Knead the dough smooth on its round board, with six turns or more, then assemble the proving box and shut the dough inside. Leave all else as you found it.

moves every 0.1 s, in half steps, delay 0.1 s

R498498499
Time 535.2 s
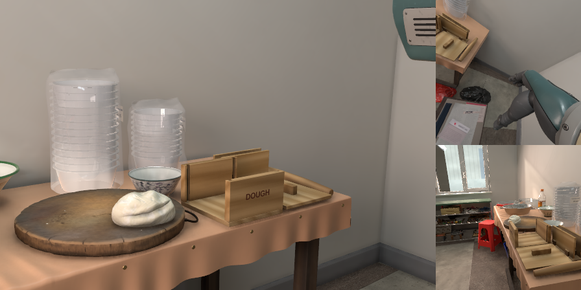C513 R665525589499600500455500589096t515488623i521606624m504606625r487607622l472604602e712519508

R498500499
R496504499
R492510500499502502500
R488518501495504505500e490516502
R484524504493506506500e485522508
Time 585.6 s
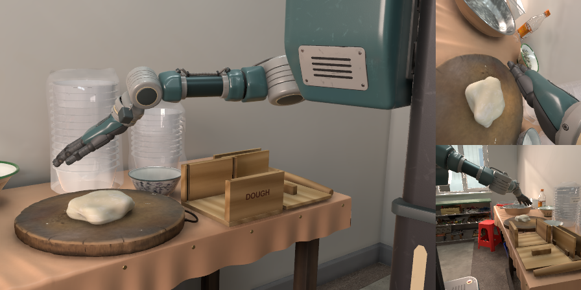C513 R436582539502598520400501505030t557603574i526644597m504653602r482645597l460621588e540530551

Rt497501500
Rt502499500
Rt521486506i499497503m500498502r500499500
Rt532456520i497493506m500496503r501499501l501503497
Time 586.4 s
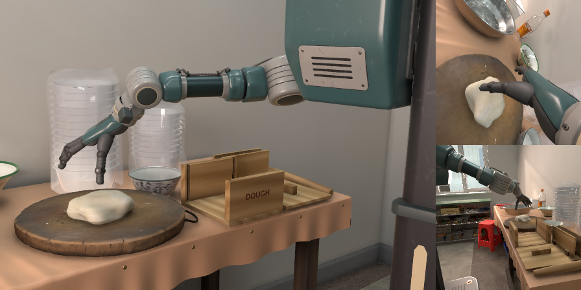C513 R436582539501598520400500505096t557501618i522632606m504633609r486635603l467624584e540530551

Rt461464489m500497500r501496501
Rt484486492l502500500
Rt493495495l502499501
Rt496498497l501499502
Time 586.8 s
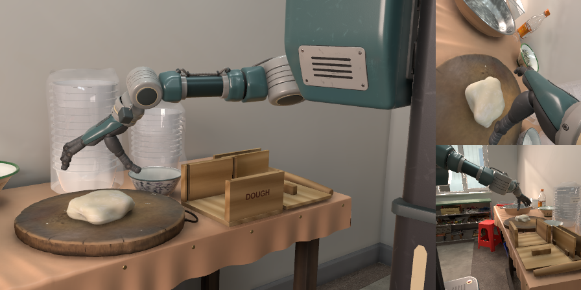C513 R436582539501598520400500505096t517464608i521629607m504630608r487631604l469624584e540530551

R501500498502498500500
R501504496506492501500
R501508494513484501500l500501499
R502512491517478502500
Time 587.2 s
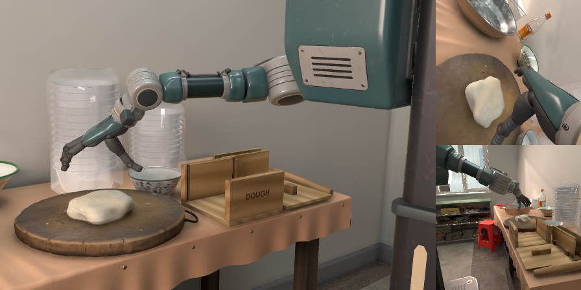C513 R436582539500597523400500501096t515464606i521629607m504630608r487631604l470624585e541530551

R504512491519474504500
R504514493522472505500e510496508
R504514493522472505500
R504514491522474505500
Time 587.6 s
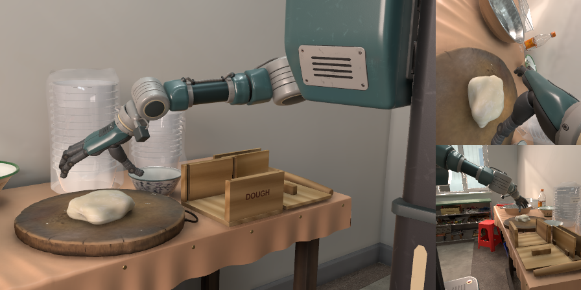C513 R437585538490592539402498479096t515464606i521629607m504630608r487631604l469625584e543530553

R504516491521474503500
R504522493521472503500
R504532493519474504500
R503554495513482503500
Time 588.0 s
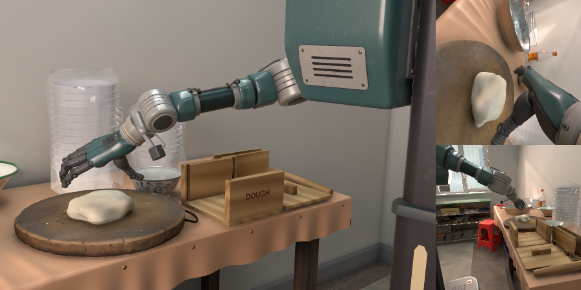C513 R437589537479585548408500461096t515464606i521629607m504630608r487631604l469625584e545530553

R501566496509490502500t500504504i500496504m500496504r500496504l501496504
R501560498t500510508i500490508m500490508r500490508l502492509
R501542498t500512509i500487510m500487510r500488510l502490510
R501520498t500511507i500487509m500487509r500487509l501492508
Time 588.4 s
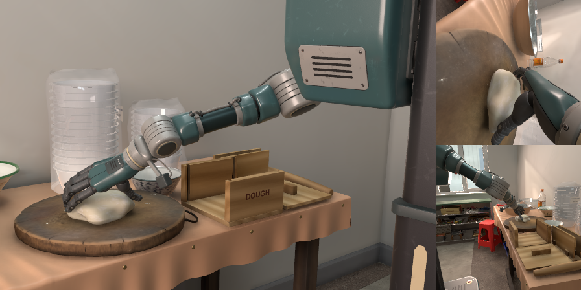C513 R437601537475582551410501456096t514468611i521624612m504624614r487625610l471620590e545536550

Rt501508506i501487509m500487508r500488508l501490508
Rt502499500i501486509m500486508r500487508l500490508
Rt502495495i501484508m500486506r500488506l500490507
Ri501480506m500485504r501487503l500490506
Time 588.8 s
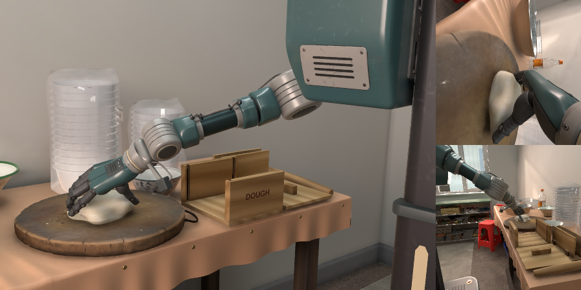C513 R436602536473582551411499455096t513469613i520615620m504614623r487612619l472608600e545537549

Ri501494503m501485502r501486501l501491505
Rm501487501
Rm501501500r500496501l500502499
Rt501515510i501487504m501496501r500500501l500502499
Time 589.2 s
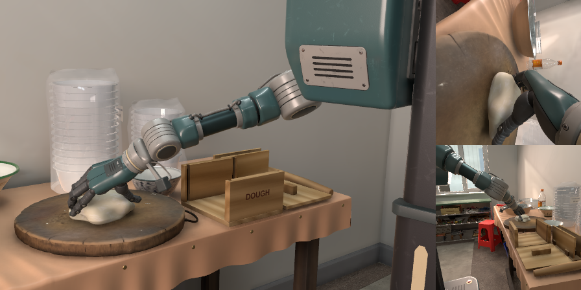C513 R436602535473582550411498454096t514464606i520610623m504605624r487601621l472598606e545537549

R508512506499506496500t502526515i500479506m501491502
R508512506495512497500t502534515i500474506m501486502r501492502
R508510508489518498500t503537510i500473504m500483501r501492502l500497502
R506510509485522499500t503535507i501474502m500484500l500495502
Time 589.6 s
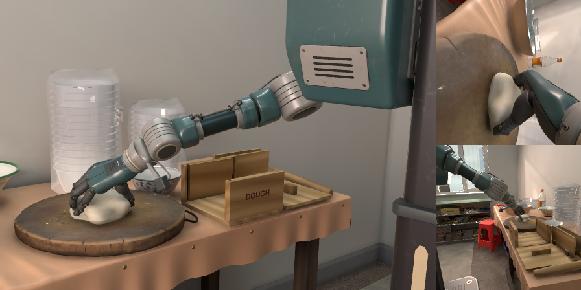C513 R436601536475584548408496460096t513484620i519598626m504600626r487601622l472600605e546539548

R504510509484524502500t504535504i501473499m500483499l500493503
R504508507484524502500t503536502i501476498m500485499l500494503e504512493
R503506505484524502500t504536502i500478498m500485499r500496500l500496501e505512495
R503506503482524504500t505536502i500480498m500486499l500496501
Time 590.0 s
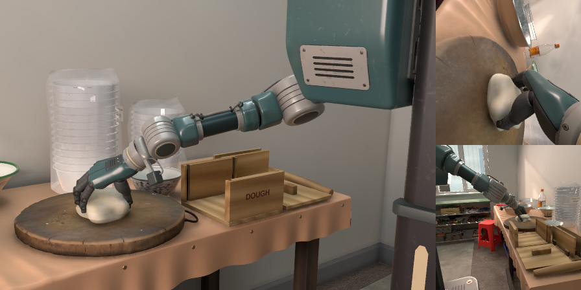C513 R437601537481589541403490476078t509495623i521586626m504591625r488598622l472590609e547541547

R503504503483526506500t506543502i500474495m500479497r500496500l500492500
R505500503482526504500i500474495m500479497r500496500l500489500
R502498501481526505500t508540500i499476495m500480497r500495500l500490500
R502496501477528507500t509538498r500495500
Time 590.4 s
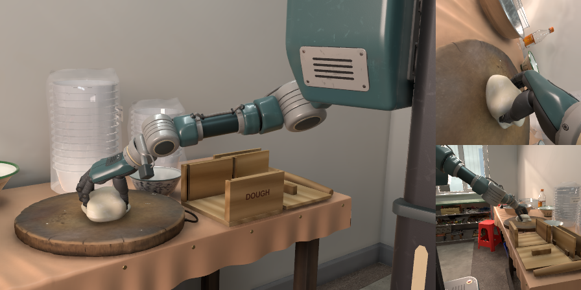C513 R437600537485593532401486495061t507505626i521577625m505583625r488596622l472580609e548544545

R504492501478530509500i499480496r500495500l500496500
R504490501478532509500t509536496m499485497r499495500l500496500
R504488499475532508500t509535496r499495500
R504488499475532508500t508534495i500481495m500486497r499495500l501496500
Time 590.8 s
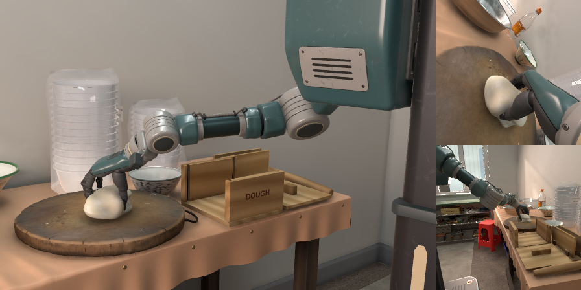C513 R438598538486597519404482519051t509511626i520574625m504579625r488592622l472578609e550548543

R504486499476532510500i500481495m500486497r500494500l501495500e506512490
R503486497476532510500t506531494i500481495m500486497r500494500
R504488499475530508500t506531494i500481495m500486497r500494500l500495500
R504494501477530507500t505531493i500480495m500485497r500494500l500494500
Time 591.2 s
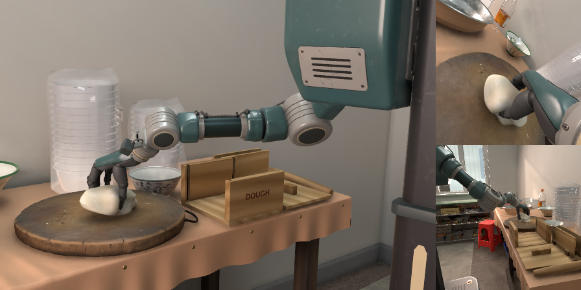C513 R438597538483598507410482541045t512514626i520572625m504576625r488589622l472576609e551550541

R504498501477530507500t505534490i500477494m500482496r500494500l500493500
R504500501477532507500t504532490i500474494m500478496r500495500l501488500
R506502501477532506500t504528492i500479495m500483497l500491500
R506506499475530506500t503517496i500492498m500493498r499494500l500498500
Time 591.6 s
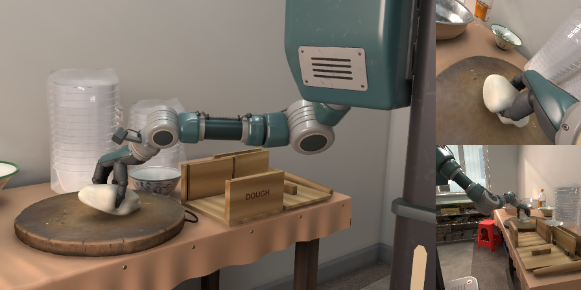C513 R438596538478597495423486562036t513517625i520566625m504569626r488586622l472571609e552554537

R506512499475530506500t502506500i501507500m500504499r499492500l500507500
R508520498475532506500t502502500i501511500m500507499r499492500l500509500
R508526498477530506500t503506500r499489500l500505500
R507532496480524503500t504509500i500502499m499500499r499487500l499502500
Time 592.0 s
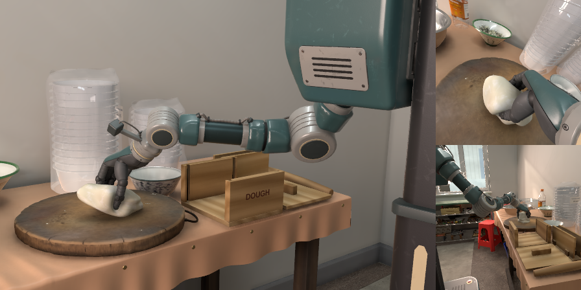C513 R438597539470594484438494578051t512511624i521576626m505578626r488586622l474578609e553557533

R509530496484518500500t505504500i500507499m499504499r499492500l499507500
Rt506498500i500513499m499511499r499498500l498513499
R509524496t506490500i500520499m498518499r499505500l497518496
R509522496t506483500i500519500m498523499r498510500l497519493
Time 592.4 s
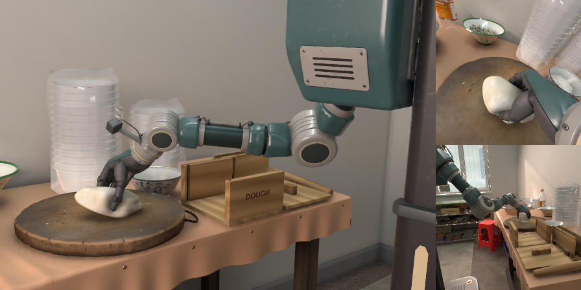C513 R438597539466592481445497584061t513510624i521586625m505585625r489589622l476588609e553559530

R507518496t506477498i500515500m498527498r497511501l497519490
R507514496t504474494i500512498m498528495r496517499l498517489
R506498499499500496500t499487496i500506498m500516496r495517498l498508495e500492510
R504476499504494493500t496497498m501499500r495514497l499500500
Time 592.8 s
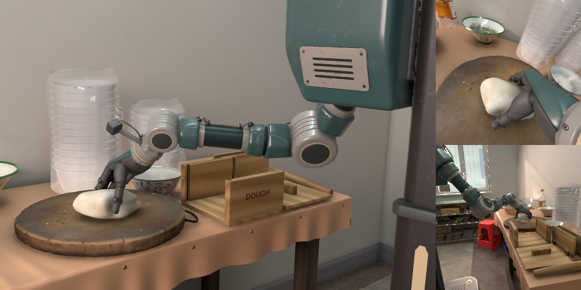C513 R439597538467593481445498584096t519481621i521608623m502619621r489608621l473612596e553559531

R500456500510486489500t496503501m502491503r495510497l499496503
R497442497515480486500m501491503r498502499l500496503
R499444494521478485500t499502500r502496501
R497452495522476487500r503493502
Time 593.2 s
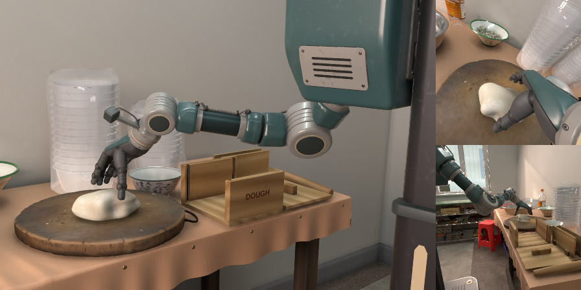C513 R439587538478597489435494576096t515484622i521608623m504610624r485615619l472608600e550554536

R497462497520478487500
R499470496516482490500
R499482496511488493500
R499492496
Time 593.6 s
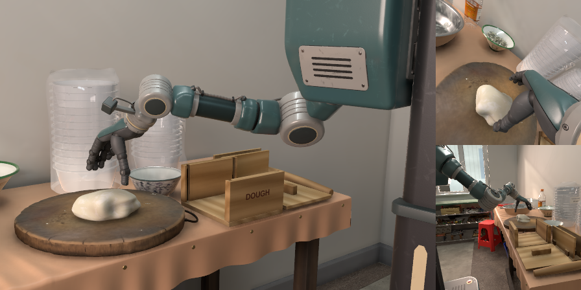C513 R439581538486599498425490565096t515485621i521608623m504610624r487610620l472608600e547549539

hold
R499498496500500500500
hold
Rt505503502i500503499
Rt533524503i501510495m500507499r500502499
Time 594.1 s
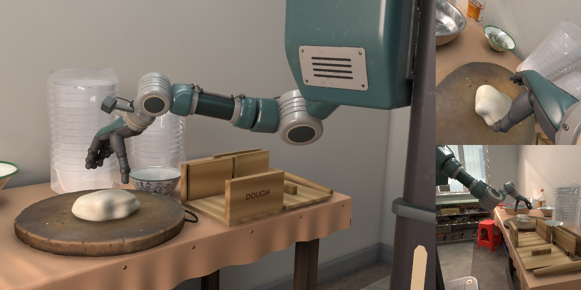C513 R439581538486599499424491565096t515485621i521608623m504610624r487610620l472608600e547549539

Rt557555491i503522487m500519495r499512495l498503498
Rt555583470i505529478m500531488r497521489l494506495
Rt518592454i504522482m500531484r496523487l490513488
Rt488570461m500522486r496522483l491510490
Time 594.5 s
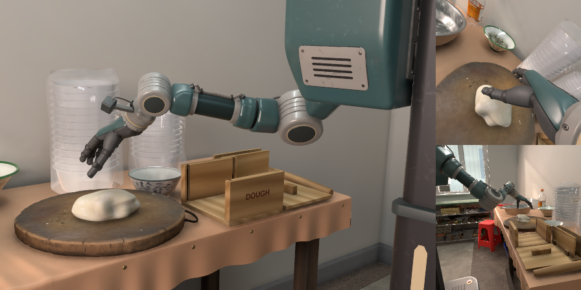C513 R439581538486599499424491565072t579548607i525634607m504634616r486626613l468611597e547549539

Ri501506493m500513489r498514488l494509490
Rt484515492m501507494r499509491
Rt491505498
R500510498502498501500
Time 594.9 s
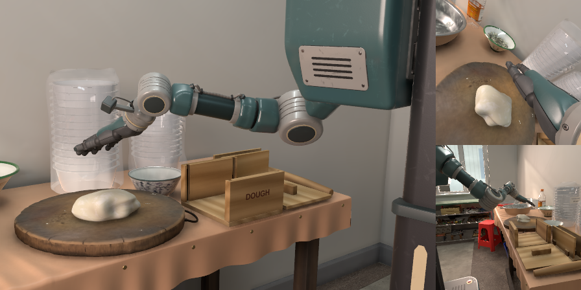C513 R439581538486599499424491565031t559602575i527643597m504653602r483644598l461622586e547549539

R499526494508494506500m500500499
R496542493513488511500m500501498
R494552491516484515500m500500499
R494558491518482516500
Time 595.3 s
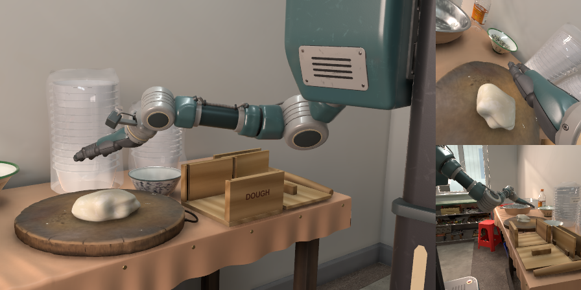C513 R438589537479598505421480557031t555603575i527643597m505654601r483645597l460623585e551553537

R494562491519482518500m500499501
R492562494519482518500
R490560494519482518500
R490556494516484517500
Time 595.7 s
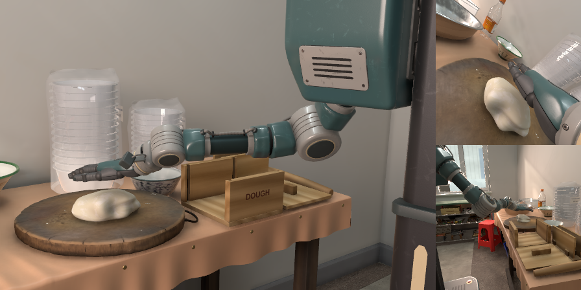C513 R435600537466593513418464544030t555603575i527643597m505653602r483645597l460623585e555557534

R494550493513486513500
R495538497508490508500
R496530499
R498530500
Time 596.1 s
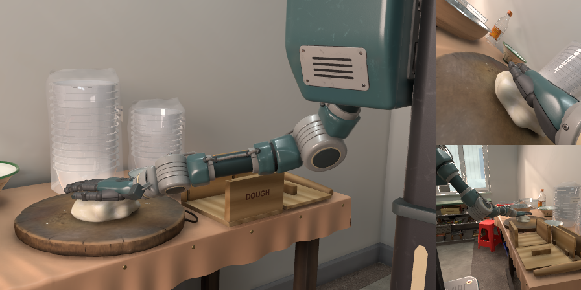C513 R433610536457588517418453533030t555604575i527643597m505653602r483645597l460623585e556561528

R499532502t501501500
R497536505
R497542507
R499546506
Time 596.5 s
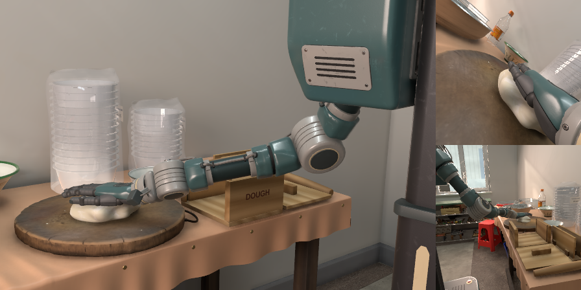C513 R432612536456588517418453533030t556604574i527643597m505653602r483645597l460623585e554562526

R500548508
R500548508
R498548511t499500501
R499546513
